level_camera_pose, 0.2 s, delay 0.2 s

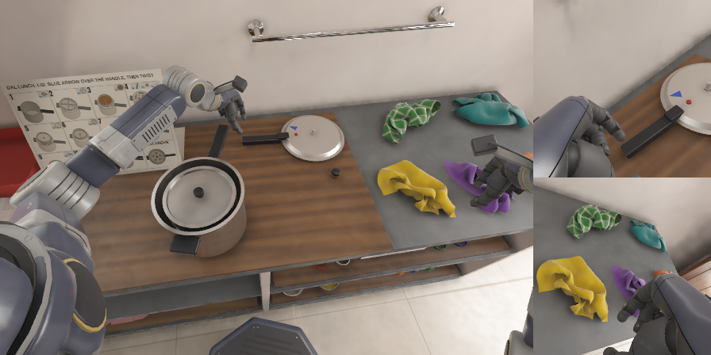R 421 439 274, 0 100 0, 52 0 85, 19, tips 15 23 124, 15 71 126, 6 44 74, -10 40 66, -22 39 59. L -73 515 559, 31 95 -5, -13 -1 -99, 27, tips 15 -18 124, 15 -75 125, 6 -43 74, -10 -40 66, -21 -39 60. Base. Head 12 54. Camera 694, 0 82 58, 100 0 0
R605610319500600500552500585019t500500500i500500500m500500500r500500500l500500500 L482629390531595495487499401027t500500500i500500500m500500500r500500500l500500500 B500500500 E500500

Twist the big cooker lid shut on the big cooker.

Ri500499500m500500499 L497642403542591500500500400027m500500499
